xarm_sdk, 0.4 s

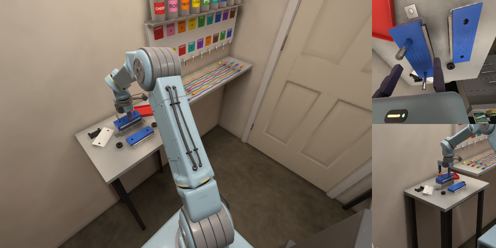R 622 -100 93, -1 0 -100, -100 0 1, 68. Base. Camera -1 128 635, 52 -50 -69, -70 -72 0
arm.set_servo_cartesian([621.6, -99.8, 92.9, 179.7, 0.1, -89.9])
arm.set_gripper_position(804)
base.move(0.0, 0.0, 0.0)

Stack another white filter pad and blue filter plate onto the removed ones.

arm.set_servo_cartesian([623.0, -99.8, 63.3, 180.0, 0.1, -89.9])
base.move(0.1, 0.0, 0.0)
